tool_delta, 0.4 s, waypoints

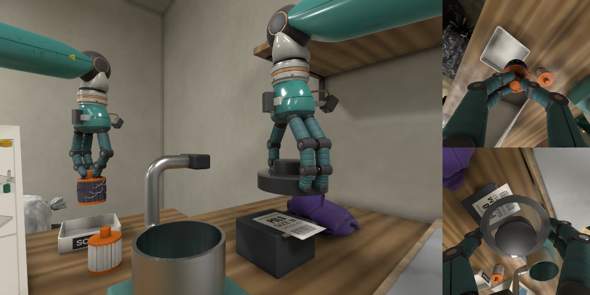R 115 44 336, 2 100 1, 19 1 -98, 101, tips 0 -61 146, 12 58 146, -12 57 146. L -294 53 464, 0 100 0, 93 0 -38, 7, tips 0 13 145, 12 -10 146, -12 -12 146. Base. Head 17 0. Camera 1084, 0 0 100, 100 0 0

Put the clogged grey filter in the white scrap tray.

R499500501500500500485t500527501i500476500m500477500 L523467526501501500493t500492497i500507497m500506498 B500500500 E500499
